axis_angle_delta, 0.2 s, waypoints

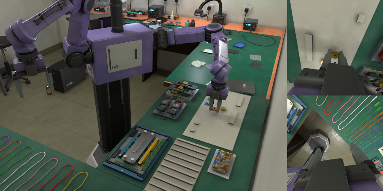R 365 -459 1090, 0 0 -100, 0 -100 0, 94. L 509 298 842, 0 0 -100, -83 -56 0, 24. Base. Camera 1260 -489 1563, -75 40 -53, 47 88 -1

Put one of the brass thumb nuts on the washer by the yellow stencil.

right position: 0.0 0.0 0.0
left position: -4.3 -4.8 1.4; rotation: -0.16 0.97 0.19 0.3; gripper: 1.6
base: 0.0 0.0 0.0
